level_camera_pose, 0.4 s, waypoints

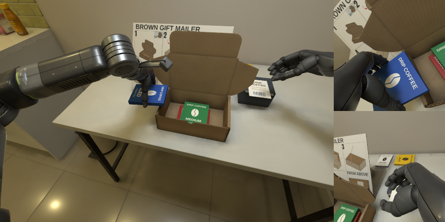R 326 283 425, -74 64 21, 27 0 96, 30, tips 15 24 124, 21 70 126, 4 69 126, -12 70 122, -28 72 109. L -82 353 436, 0 100 2, -16 2 -99, 96, tips 15 9 124, 21 -102 125, 4 -101 125, -12 -101 122, -27 -96 107. Base. Head 16 36. Camera 477, -3 72 70, 100 5 0
R581571356426564521527500596030t500500500i500500500m500500500r500500500l500500500 L480588359500600502484502401096t500500500i500500500m500500500r500500500l500500500 B500500500 E500500

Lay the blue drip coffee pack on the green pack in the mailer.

R582571356426564521527500596030i500499500 L521589353500600502472502404080t500479503i499513502m500505501r500503501 E500501
